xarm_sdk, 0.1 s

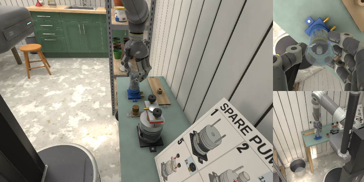R 541 124 125, 0 1 -100, 66 -75 0, 49, tips 0 -35 176, 30 25 176, 0 38 178, -30 25 176. Base. Camera 394 -486 481, 21 78 -59, 97 -22 6
arm.set_servo_cartesian([541.5, 124.0, 125.1, -179.8, -0.2, 41.2])
arm.set_gripper_position(275)
arm.move_thumb(0.0, -34.7, 175.6)
arm.move_index(30.3, 25.4, 176.2)
arm.move_middle(0.0, 38.0, 178.4)
arm.move_ring(-30.3, 25.5, 176.2)
base.move(0.0, 0.0, 0.0)

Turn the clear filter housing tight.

arm.set_servo_cartesian([542.5, 122.3, 125.2, -179.8, -0.2, 15.3])
arm.set_gripper_position(192)
arm.move_thumb(0.0, -21.6, 172.4)
arm.move_index(30.3, 24.7, 176.5)
arm.move_middle(0.0, 21.9, 175.5)
arm.move_ring(-30.3, 24.7, 175.7)
base.move(0.1, 0.0, 0.0)
